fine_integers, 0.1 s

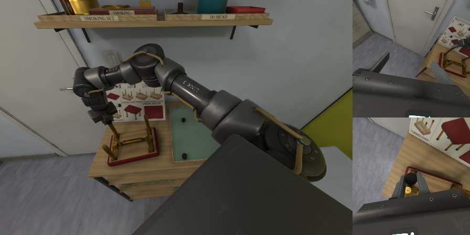R 683 -55 1007, 34 3 -94, 6 -100 0, 29. L 473 393 1266, 79 -17 -59, -27 -96 -9, 110. Base. Head -41 46. Camera 111 -52 1486, 52 -45 -72, -66 -76 0
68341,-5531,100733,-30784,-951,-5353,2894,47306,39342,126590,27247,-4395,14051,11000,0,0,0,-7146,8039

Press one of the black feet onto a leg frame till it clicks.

68351,-5511,100152,-30792,-939,-5377,0,47307,39321,126597,27248,-4396,14055,11000,-12,0,-2,-7135,8038
